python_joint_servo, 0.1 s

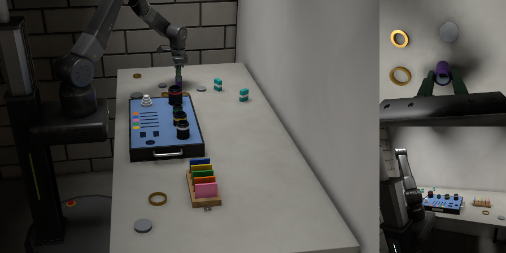R joints -43 52 79 0 49 43, 508 325 51, 0 0 -100, 0 100 0, 33. Torso joints 485. Base. Camera 314 -1698 903, 11 87 -49, 99 -13 -1
arm.servo_j([-0.746, 0.909, 1.375, 0.000, 0.858, 0.746])
arm.gripper.move(0.033)
torso.move(0.485)
base.move(0.000, 0.000, 0.000)

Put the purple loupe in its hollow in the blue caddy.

arm.servo_j([-0.741, 0.847, 1.378, 0.000, 0.917, 0.742])
arm.gripper.move(0.023)
